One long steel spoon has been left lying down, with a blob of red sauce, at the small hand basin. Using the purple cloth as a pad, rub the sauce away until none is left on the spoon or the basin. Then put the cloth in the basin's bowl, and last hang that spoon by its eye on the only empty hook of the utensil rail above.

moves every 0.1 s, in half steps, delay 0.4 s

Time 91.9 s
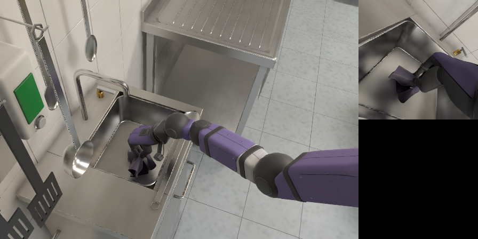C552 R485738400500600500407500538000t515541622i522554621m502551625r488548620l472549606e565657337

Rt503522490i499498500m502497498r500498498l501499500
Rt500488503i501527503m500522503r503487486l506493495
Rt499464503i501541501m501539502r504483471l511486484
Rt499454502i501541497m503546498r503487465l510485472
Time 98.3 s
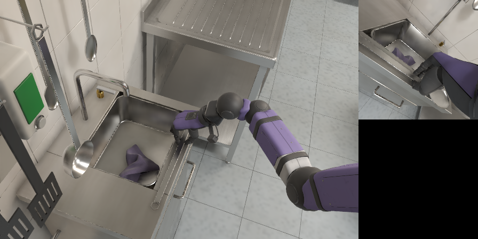C552 R520722404500600499405500531013t515534622i523562623m506562623r492529572l484531562e585664334

R497436506497506508500
R494428503491514517500
R493430501488520525500r500500497
R490434501485522528500
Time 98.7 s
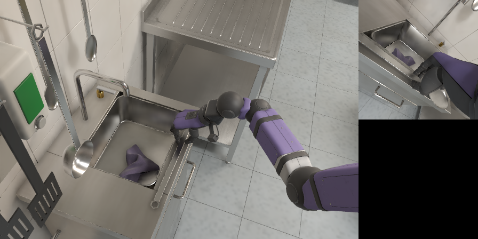C552 R520720404500600499405500532013t515533622i523562623m506562623r492528568l483530558e585664334

R493438501485522528500
R490438501485522528500
R492440497485522528500
R490438496485522528500
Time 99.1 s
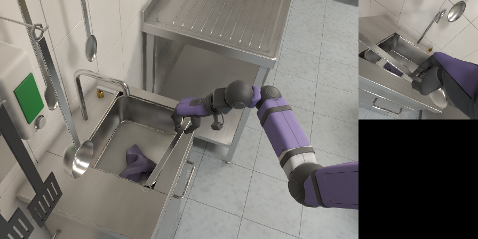C552 R518705404486599495410489542013t515533622i523562623m506562623r492528565l483531557e586663335

R492440494485522528500
R490440496487522529500
R490440496488522528500
R492440494487522527500
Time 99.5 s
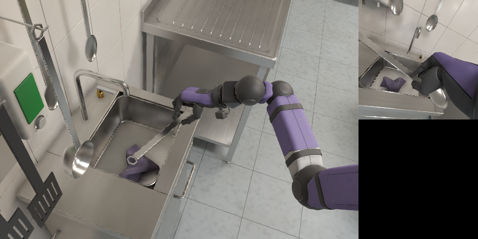C552 R515691404465593488422477558013t515533622i523562623m506562623r492528565l483531557e589664334

R492440494485522528500
R489440494487522529500
R489442494485522528500
R489442494485522528500
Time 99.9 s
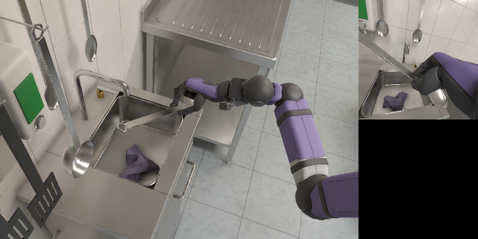C552 R513678402444582487438469572013t515533622i523562623m506562623r492528565l483531557e590666330

R489444494488522528500t500513496r500501498
R487448493488522528500
R485450493487522527500
R483450494485522528500
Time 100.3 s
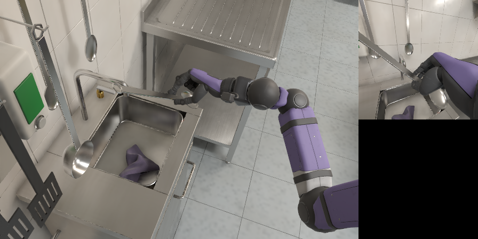C552 R510665401427567490458467584013t515533622i523562623m506562623r492528565l483531557e591668323

R482452495487522529500
R482454495488522528500
R479456495487524527500
R477458494487524527500
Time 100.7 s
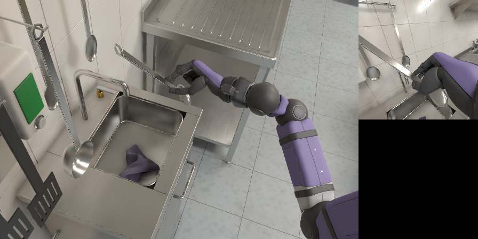C552 R506653400414551497478469593013t514533622i523562623m506562623r492529564l483531557e591670316

R477460494488522528500
R477460494488522528500
R473460495485524528500
R466460496485524528500
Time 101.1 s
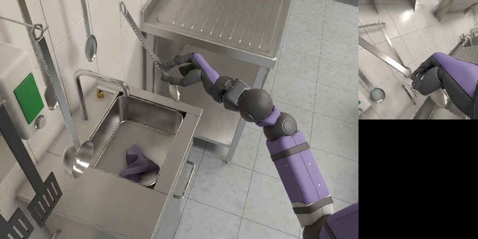C552 R502642399406532508500477597013t514533622i523561623m506562623r492529564l483531557e591671309

R446464505488522525500
R422474511491520522500
R402486519493514515500t502513495i500496499m500492496
R395498523494508508500
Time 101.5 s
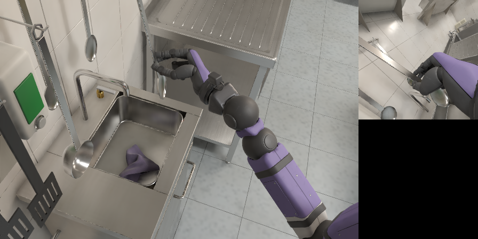C552 R496633398403513521519489597013t514533622i523561623m506562623r492529564l483531557e590671305

R396506528498504504500
R399510525
R416510522
R439506517
